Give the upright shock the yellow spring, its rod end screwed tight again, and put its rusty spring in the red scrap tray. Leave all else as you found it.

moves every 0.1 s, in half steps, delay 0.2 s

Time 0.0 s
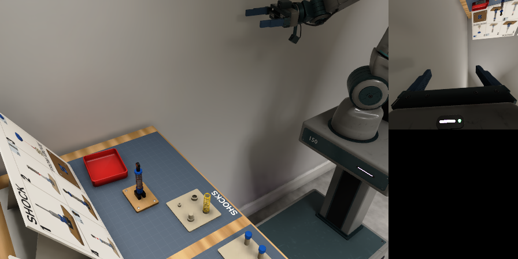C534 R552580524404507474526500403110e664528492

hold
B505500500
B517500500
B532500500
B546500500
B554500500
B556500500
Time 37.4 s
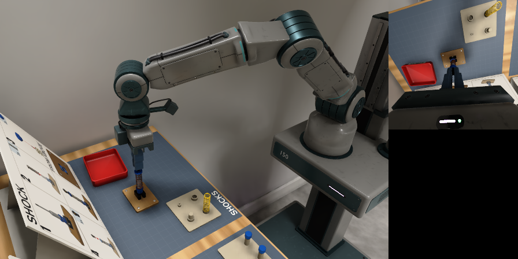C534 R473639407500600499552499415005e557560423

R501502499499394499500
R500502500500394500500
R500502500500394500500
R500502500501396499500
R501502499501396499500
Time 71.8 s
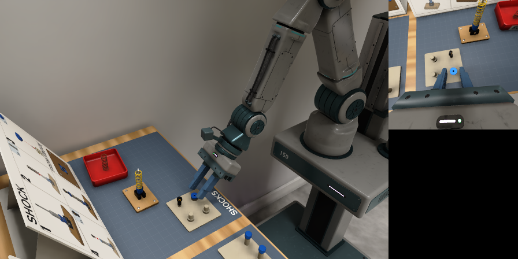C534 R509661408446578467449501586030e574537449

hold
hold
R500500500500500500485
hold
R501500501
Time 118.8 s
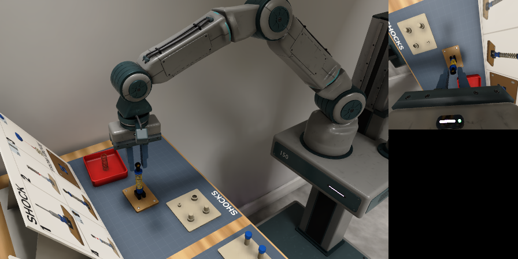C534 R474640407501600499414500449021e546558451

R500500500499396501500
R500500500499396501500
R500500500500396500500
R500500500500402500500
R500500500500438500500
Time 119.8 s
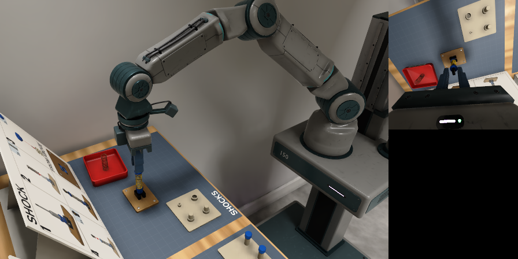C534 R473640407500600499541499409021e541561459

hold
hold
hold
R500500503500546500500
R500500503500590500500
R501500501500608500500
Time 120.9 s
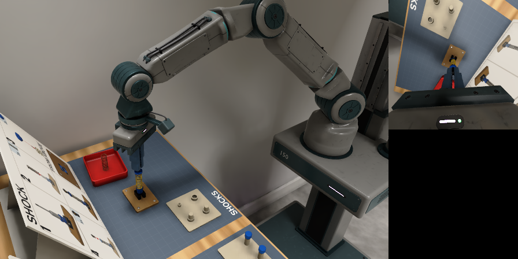C534 R473640407500600499451499413005e544558454

R500500500500608500500
R500500500500608500500
R500500500500608500500
R499500499500608500500
R499500499500608500500
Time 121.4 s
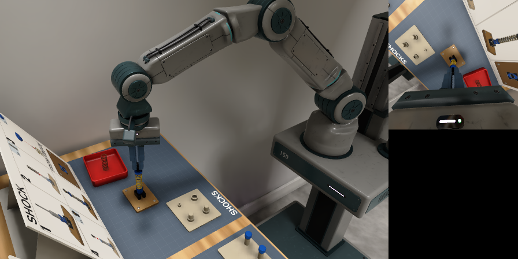C534 R474640407501600499400501495005e547557448

R499500499500608500500
R499500499500608500500
R497498500500600500500
R497498500500564500500
hold
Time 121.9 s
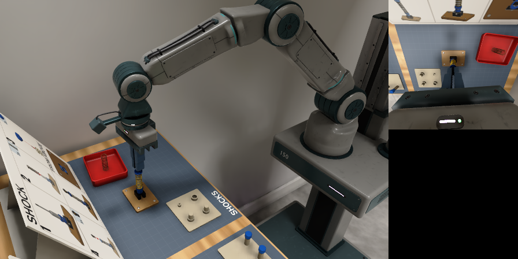C534 R474640407501600499443502582005e550556442

hold
hold
R497498500500518500500
R497498500500536500500
R497498500500544500500
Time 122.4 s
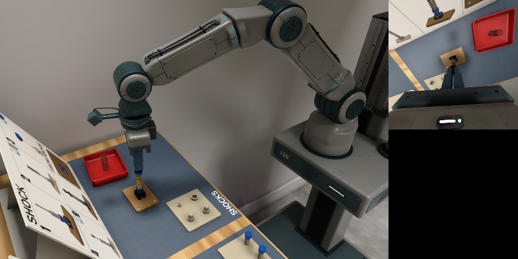C534 R474640407501600499468502595005e551556440

R497498500500546500500
R497498500500546500500
R497498500501544501500
R497498500501544501500
R497498500500546500500
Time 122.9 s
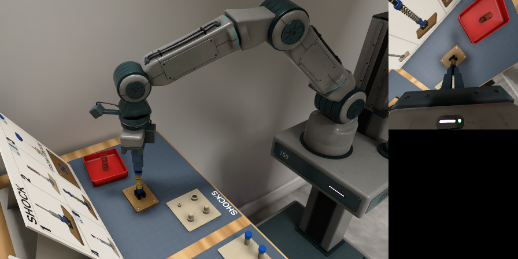C534 R474640407501600499507501600005e552556437

R497498500500546500500
R497498500500542500500
R497498500500532500500
R497498500500522500500
R497498500500518500500
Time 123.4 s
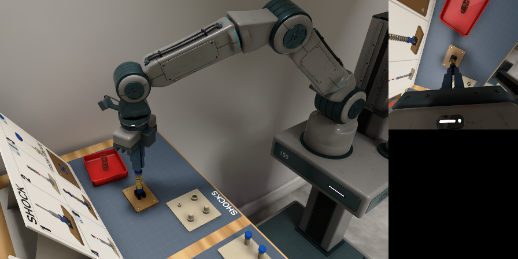C534 R474640407501600499546500589005e553557435

R497498500500516500500
R499498501501516501500
R499498501500516500500
R499498501500516500500
R500500500500498500500
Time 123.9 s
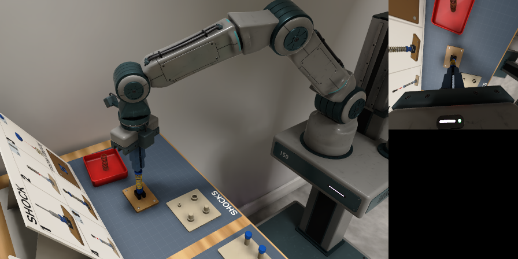C534 R474640407501600499560500580005e553557433

hold
R500500500500496500500
hold
hold
R500500500500500500521
hold
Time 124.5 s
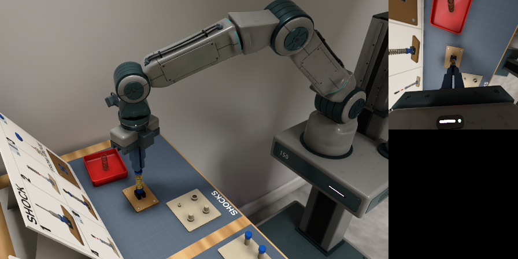C534 R474640407501600499562500578005e553557433

hold
hold
R500498500
R500480500
R501460501500500500505
R506446506497500506500
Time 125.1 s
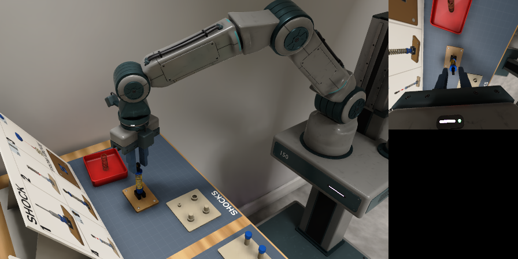C534 R474640407501600499562500578026e553557433

R511446506493500513514
R517456508490500521500
R520470508489500528509
R523478508487498530500
R524478510487498530509
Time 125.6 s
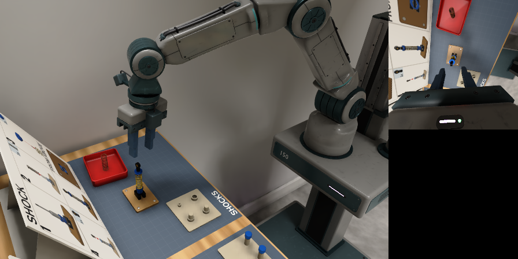C534 R476627408489599494562512578049e561549437

R523480511486500531500
R524480510486500531508
R525480511487500530500
R525478511489500528504
R520482508490500524500
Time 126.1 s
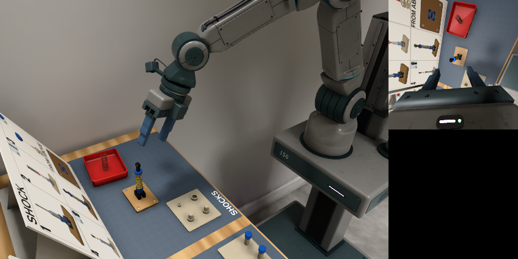C534 R483622411462590481554539575066e580535447

R514488506492500517500
R506494503496500510500
hold
R501500499
hold
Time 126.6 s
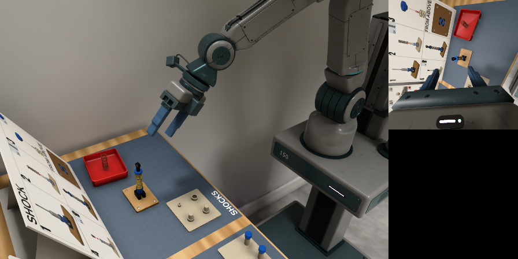C534 R487618413447581475547552571070e590530454

hold
hold
hold
hold
hold
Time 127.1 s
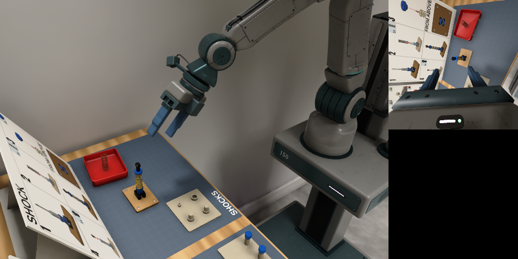C534 R487619413447581475547552571070e591530454

hold
hold
hold
hold
hold
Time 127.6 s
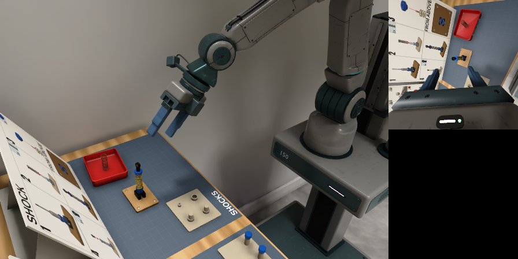C534 R487619413447581475547552571070e590530454

done
